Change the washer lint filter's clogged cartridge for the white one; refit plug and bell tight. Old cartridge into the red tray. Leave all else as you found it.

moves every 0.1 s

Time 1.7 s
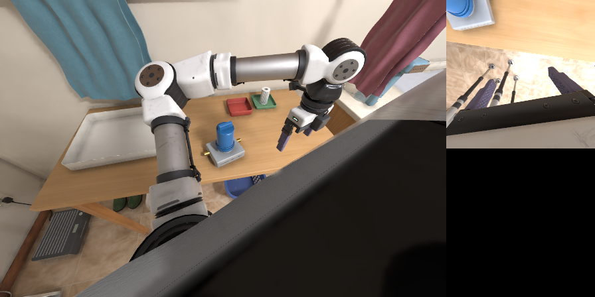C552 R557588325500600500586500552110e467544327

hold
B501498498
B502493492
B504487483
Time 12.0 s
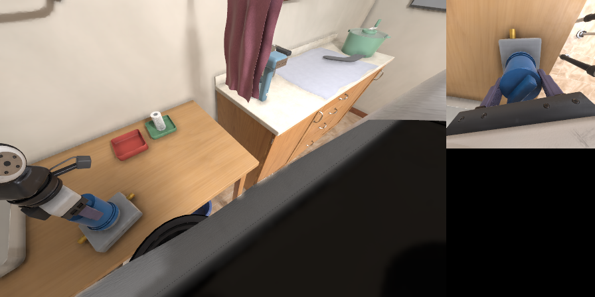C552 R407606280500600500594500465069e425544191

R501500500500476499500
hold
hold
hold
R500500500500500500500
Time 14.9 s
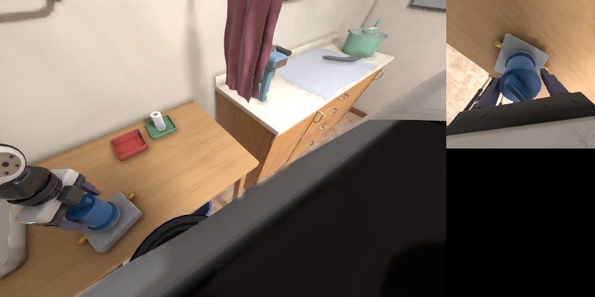C552 R407606280500600500506500600080e419561191

R500500500500560500500e501498499
R500500500500559500500
R500500500500558500500e497510502
R500500500500551500500
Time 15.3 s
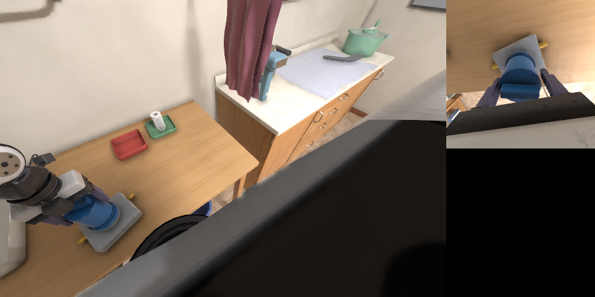C552 R407606280500600500580500561080e418563191

R500500500500541500500
R500500500500524500500
hold
hold
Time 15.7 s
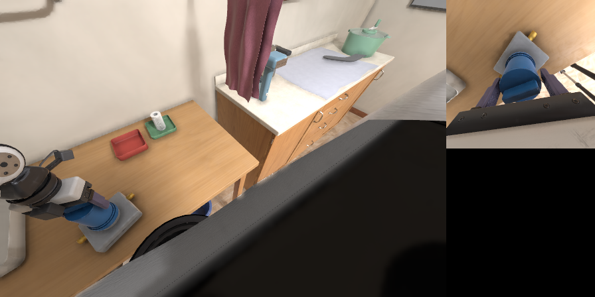C552 R407606280500600500597500526080e418567192

hold
R500500500500500500460
R500500500500500500460
R500500500500500500460
hold
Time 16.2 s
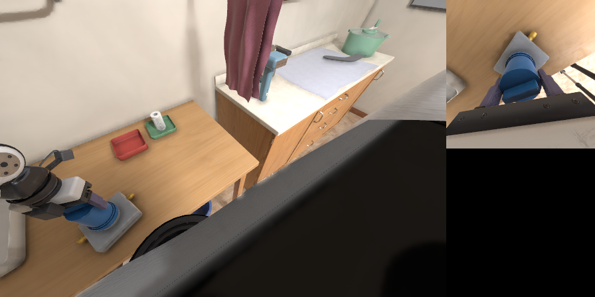C552 R407606280500600500597500526068e418567192

R500500500500500500460
R501500500500500500490
R501500500500490500490
R501500500500473500490
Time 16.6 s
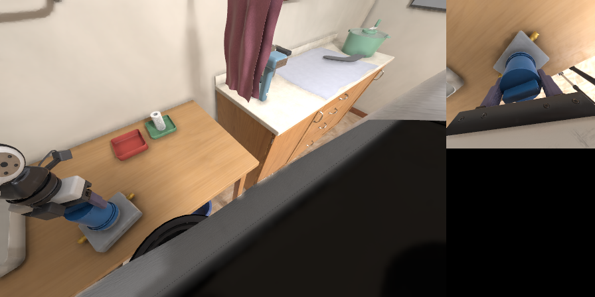C552 R407606280500600500593500535068e418566192

R501500500500457500500
R501500500500447500500
R501500500500442500500e506478498
R501500500500440500500
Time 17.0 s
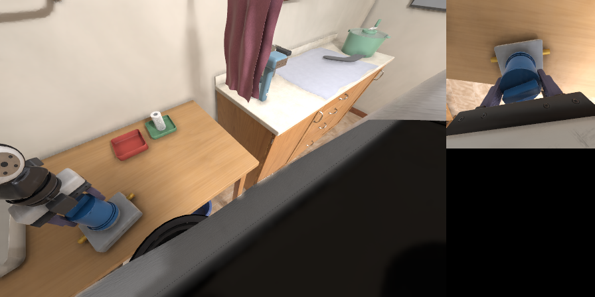C552 R407606280500600500542500591068e420560191

R501500500500440500500
R501500500500440500500
R501500500500440500500
R502500500500440500500e508476502
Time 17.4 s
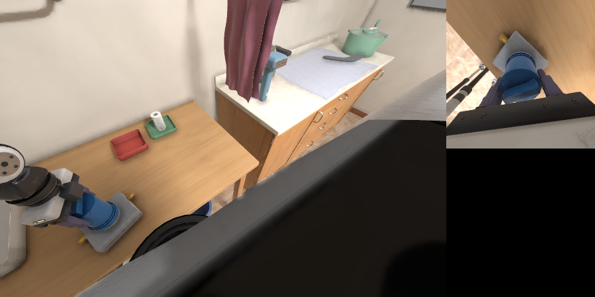C552 R407606280500600500458500591068e422551190

R502500501500440500500
R501500501500440500500e503489502
R501500501500440500500
R501500501500440500500e499501501
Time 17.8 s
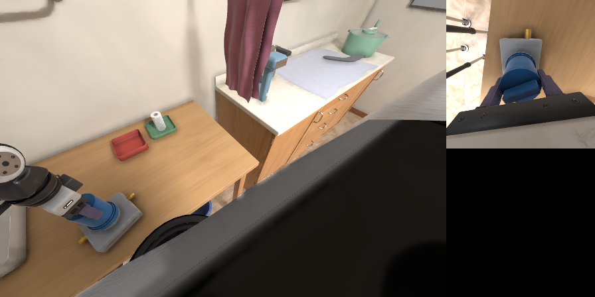C552 R407606280500600500404500527068e425545191

R501500501500440500500e500500501
R501500501500440500500e498504500
R501500501500440500500e500498501
R501500501500441500500e498503501
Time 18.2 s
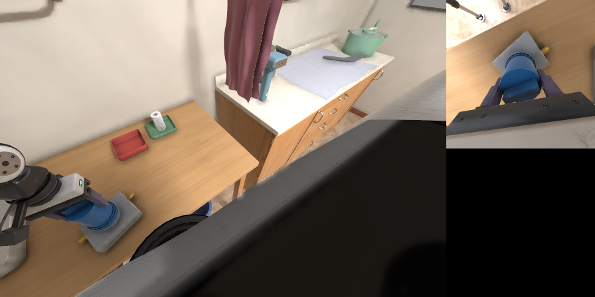C552 R407605280500600500417500444068e424545191

R501500501500441500500e500498501
R500500501500440500500e499501501
R500500501500440500500e501497501
R500500501500440500500e499503500
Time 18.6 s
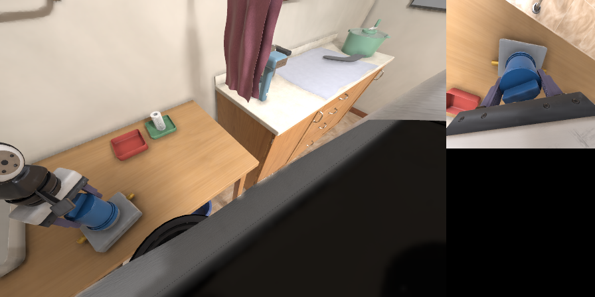C552 R407605280500600500489500401068e424545191

R500500501500440500500e500498500
R500500500500441500500e498504500
R500500500500441500500e501498500
R500500500500441500500e499503500
